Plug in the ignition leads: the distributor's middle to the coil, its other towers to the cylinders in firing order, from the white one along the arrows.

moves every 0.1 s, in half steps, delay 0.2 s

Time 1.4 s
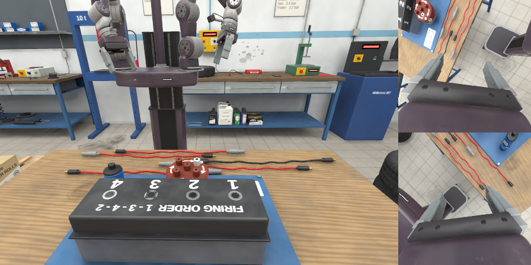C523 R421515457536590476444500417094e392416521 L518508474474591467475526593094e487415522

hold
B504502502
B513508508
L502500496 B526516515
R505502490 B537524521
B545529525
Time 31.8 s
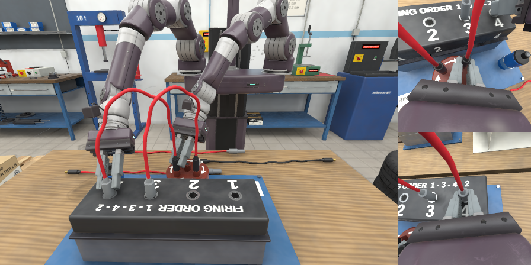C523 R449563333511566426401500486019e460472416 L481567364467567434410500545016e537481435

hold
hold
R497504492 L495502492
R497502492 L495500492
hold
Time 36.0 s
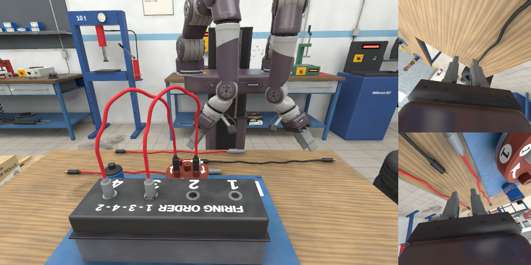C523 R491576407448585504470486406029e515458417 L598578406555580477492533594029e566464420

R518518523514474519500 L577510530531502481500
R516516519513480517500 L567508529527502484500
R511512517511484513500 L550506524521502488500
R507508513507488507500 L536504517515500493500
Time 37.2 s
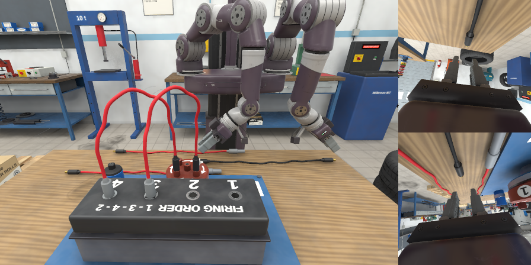C523 R498582414429570500500501400029e534473421 L624583416570571501499500600029e583474411

R496500502 L496498502
L494498500
hold
R498498500 L498498502
hold
R498500502 L500500502
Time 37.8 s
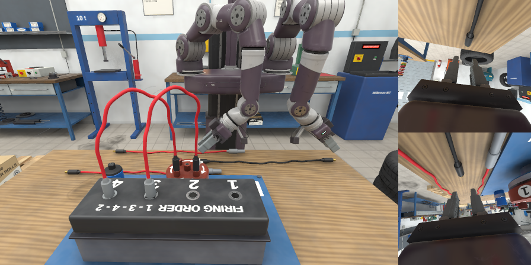C523 R497583414429570500500501400029e534473421 L624583416570571501499500600029e583474410

R500516504 L500512504
R500532506498498498500 L500528506
R502542506 L502540506498500498500
R502546504 L502544504
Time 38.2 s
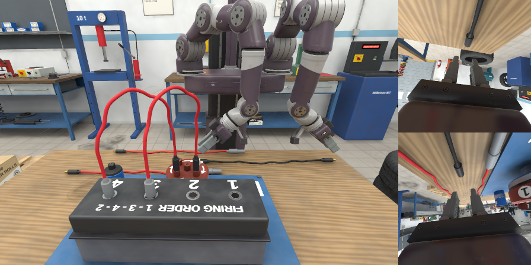C523 R498584414429570500500501400029e534475421 L624584416570571501499500600029e583475410

R502542504 L500538504
R500534504 L498530504500500500500
R498522502 L498520502
R498512502 L498512502
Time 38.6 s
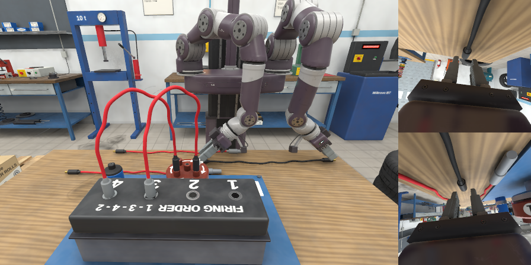C523 R498593415429570499501500400029e536484420 L625593417571570501499500600029e583485409

R498506502
L498500502
hold
hold
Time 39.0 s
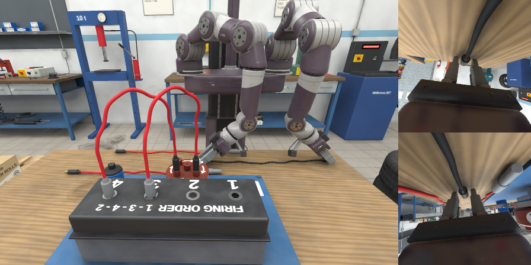C523 R498597415429571499501500400029e536487420 L625597417571570501499500600029e583488408

R500498502500500500471 L498498502500500500471
hold
hold
hold
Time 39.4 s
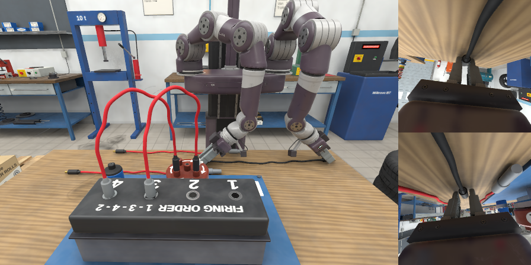C523 R498597415429571499501500400017e536487420 L625597417571570501499500600016e583488408

R498498500 L498496502
R496492500 L498490500
R496484500500502498500 L496484498498498500500
R490478499498506496500 L492474495494498502500
R482472496498510494500 L485468489488496503500
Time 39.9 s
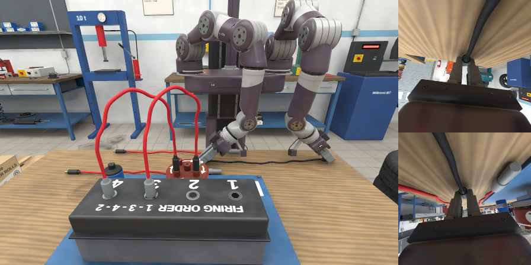C523 R498596415429571499501500400016e536487420 L624596416571571501499500600016e583487408

R473470490495514490500 L476464482482492503500
R465470487493520489500 L470462474478490506500
R458474483491524487500 L461466469475490508500
R454480480491528483500 L455470466471488510500
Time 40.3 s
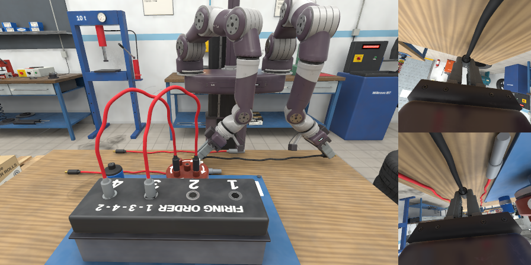C523 R494590413434575503492497400016e530479417 L621589413569572496494511599016e581480410

R452482478488528481500 L451472466469488513500
R452482478487528483500 L447472466469488515500
R454480478485528483500 L445472468469490515500
R454478478483528483500 L441472471469490517500
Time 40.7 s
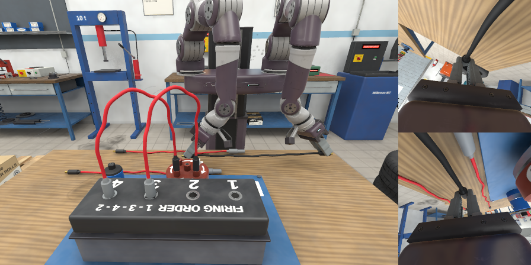C523 R484586408446584510471492405016e515470412 L611583406563576486484531594016e575471414

R456478476481526484500 L436474473471490518500
R456476474480526482500 L432474474474490520500
R456474474480524482500 L428474474474492520500
R454474474479524484500 L424472476474492522500
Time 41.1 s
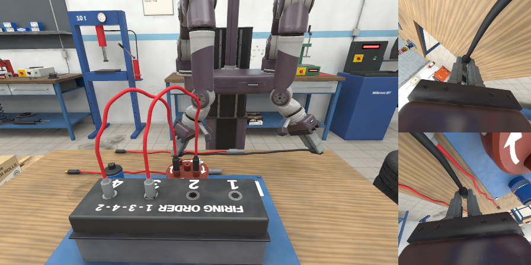C523 R475582402460591508451486414016e498462411 L597577399555579474472547583016e568464419

R456474474477524484500 L418474479474492526500
R455472472477522484500 L414474479476492528500
R455470472475520484500 L410474479476494528500
R455470472475520484500 L406474482478494530500
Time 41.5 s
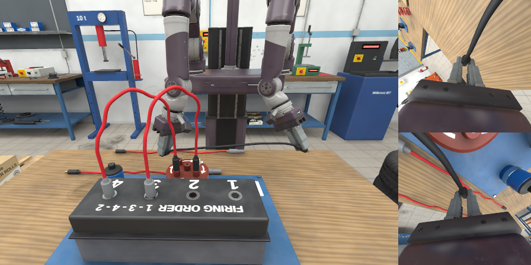C523 R464576396473596499434481427016e484455415 L580571394544581461458557571016e561458427

R457470471474518482500 L402474484481494532500
R459470471475516484500 L400476484483494534500
R459472469475516484500 L396478485483494534500
R459470471475514484500 L394478485485494535500
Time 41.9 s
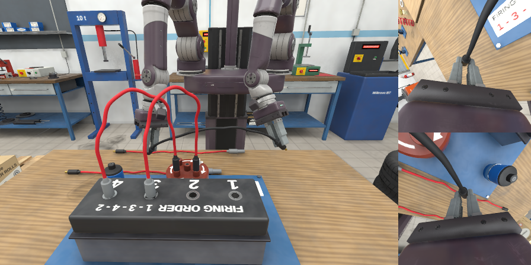C523 R455570389485598484422478442016e472449421 L560566390528582450442556560016e555453435

R461470471474512482500 L392478485487494535500
R463472471474510482500 L390480485489494535500
R463474471474510482500 L390482483491492537500
R465474471474508482500 L390484481493492537500
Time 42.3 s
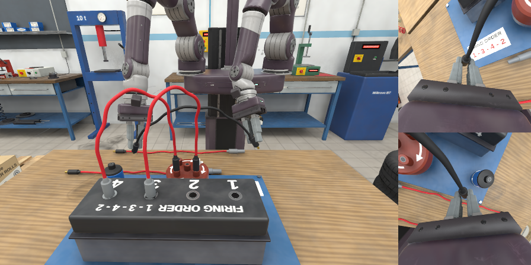C523 R446564382496594467414480454016e463447427 L537561386511581442427546550016e551452441

R470478472476504480500 L392486477493492537500
R472482472476502478500 L393488473493490537500
R474486474476498476500 L397490466493490537500
R478490474476496476500 L402494460495490535500
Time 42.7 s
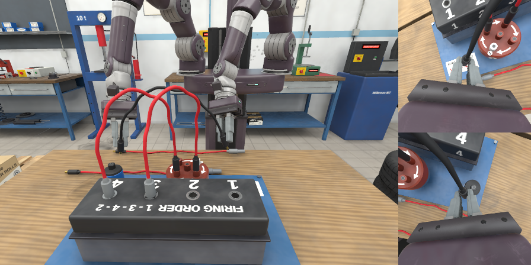C523 R438560376507587451409486461016e454447430 L513558381494578438414527543016e546455443

R482496477480496478500 L418498459497488530500
R486498481484494479500 L435500461496490526500
R493498487487494485500 L455498470496494520500
R497500492491496489500 L474498478497496512500
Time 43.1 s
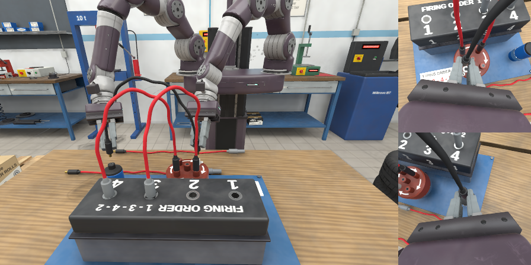C523 R433559370523575439408496460016e444453430 L493558373482574435406507534016e540463440

L489498489499496506500
L498498496
hold
hold
